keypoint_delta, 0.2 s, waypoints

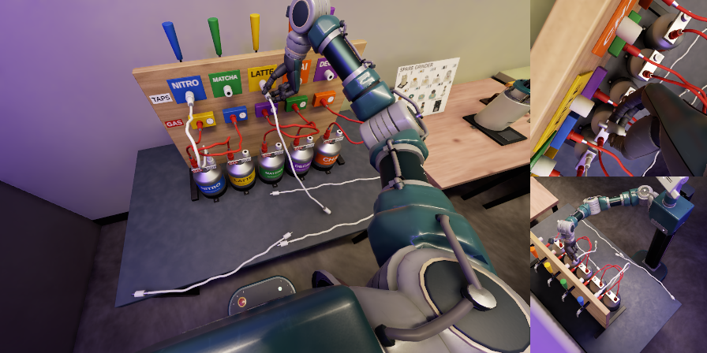R 11 329 545, -77 63 -9, 61 77 19, 12, tips 13 33 124, 24 59 125, 6 60 125, -10 43 56, -22 42 51. Base. Head -16 56. Camera 720, 0 83 56, 100 0 0

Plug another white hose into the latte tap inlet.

R500501511507510504493491500t505527489i497485494m500487494r500500500l501499501 B500500500
